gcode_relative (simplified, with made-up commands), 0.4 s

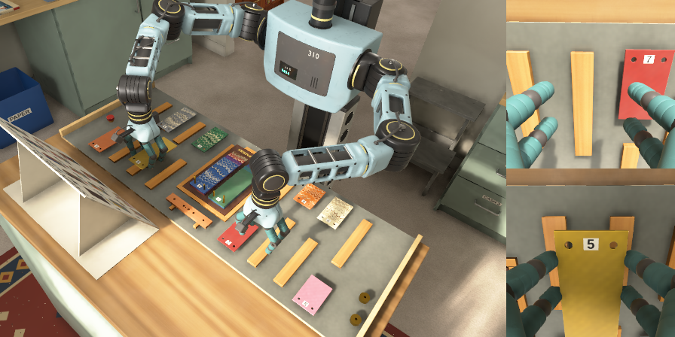R 573 -191 78, 0 0 -100, 1 -100 0, 53, tips 19 -34 131, 19 35 131, -19 35 131, -19 -34 131. L 577 217 83, 0 0 -100, 1 -100 0, 63, tips 19 40 131, 19 -39 131, -19 -39 131, -19 39 131. Base. Camera 1044 506 862, -57 -40 -71, -63 78 6

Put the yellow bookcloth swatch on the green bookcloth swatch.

T1 G91 G1 X-33.2 Y80.6 Z1.2 A0.0 B0.0 C0.0 S38.4
T2 G91 G1 X0.0 Y0.0 Z0.0 A0.0 B0.0 C0.0 S63.3
